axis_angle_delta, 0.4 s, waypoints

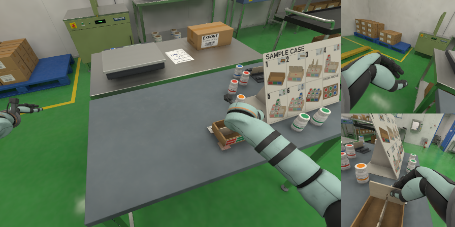R 664 -66 96, 52 22 -83, 46 -88 6, 0, tips 13 34 104, 18 42 105, 3 45 105. L 442 745 131, 82 -9 -57, -11 -99 0, 14, tips 13 -26 104, 18 -53 106, 4 -53 105. Base. Head 20 36. Camera 153 33 570, 66 28 -70, 34 -94 -5

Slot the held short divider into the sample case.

right position: 0.0 0.0 -1.1; thumb: 0.5 2.9 -1.6; index: -0.4 -2.4 -1.5; middle: 0.1 -0.9 -0.4
left position: 0.0 0.0 0.0; gripper: 1.4; thumb: 0.0 0.0 0.0; index: -0.1 -0.1 -0.1; middle: 0.0 0.0 0.0
base: 0.0 0.0 0.0
